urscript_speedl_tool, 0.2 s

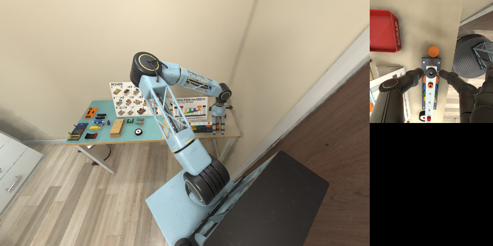R 234 734 635, 0 100 1, 5 1 -100, 36, tips 0 -31 176, 30 125 156, 0 29 178, -30 125 157. Base. Camera 1634, 0 77 64, 100 0 0

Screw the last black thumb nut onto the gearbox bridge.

speedl(in_tool([0.000, 0.004, -0.007, 0.00, 0.00, 0.20]), a=5)
rq_move(202)
set_thumb([0.000, 0.018, 0.000])
set_index([0.000, 0.000, 0.000])
set_middle([0.000, -0.016, 0.000])
set_ring([0.000, 0.000, 0.000])
set_base([0.000, 0.000, 0.00])
